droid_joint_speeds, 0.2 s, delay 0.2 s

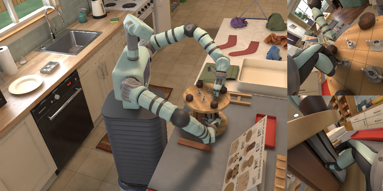R joints 79 47 -120 81 43 53 88, 471 -68 117, -39 88 -27, 91 41 1, 39, tips 16 13 104, 19 65 105, 4 65 105. L joints 117 31 -121 75 -19 52 86, 495 -29 243, 0 0 -100, 18 98 0, 0, tips 18 -37 67, 15 -39 104, 5 -37 62. Torso joints 295. Base. Camera 414 -1307 1234, -21 77 -60, 98 19 -11

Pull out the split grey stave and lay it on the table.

[-0.01, 0.01, 0.00, 0.01, 0.00, 0.00, -0.01, 0.69, 0.000, 0.000, 0.000, 0.000, 0.000, 0.000, 0.000, 0.000, 0.000, 0.18, 0.21, -0.17, 0.50, 0.22, -0.29, -0.04, 1.00, 0.000, 0.000, 0.000, 0.000, 0.000, 0.000, 0.000, 0.000, 0.000, 0.002, 0.000, 0.000, 0.00]
